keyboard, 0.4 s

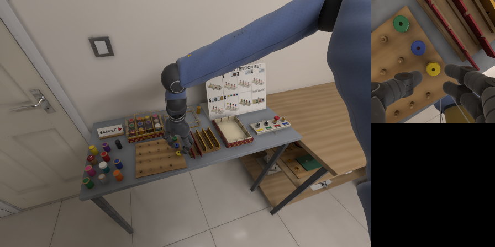R -36 581 451, -1 100 0, 92 1 -40, 31, tips 0 -28 176, 15 26 178, -15 26 178. Base. Head 4 43. Camera 655, 0 69 73, 100 0 0

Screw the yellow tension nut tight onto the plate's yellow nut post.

> a2 f12 s1 q5
